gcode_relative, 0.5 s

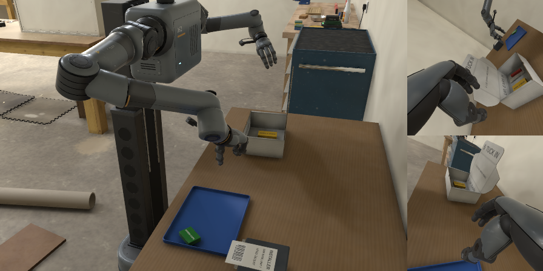R 360 -223 149, -13 22 -97, 44 89 14, 58, tips 17 9 124, 27 84 125, 6 84 125, -13 40 67. L 325 435 254, 45 -28 -85, -27 86 -43, 42, tips 17 -17 124, 26 -75 125, 6 -76 125, -15 -76 121. Base. Camera 661 -1161 741, -34 82 -47, 93 37 -2

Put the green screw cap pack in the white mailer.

T1 G91 G1 X-10.2 Y-105.5 Z-16.7 A0.4 B-13.9 C-6.0 S57.6
T2 G91 G1 X0.0 Y0.0 Z0.0 A0.0 B0.0 C0.0 S41.8
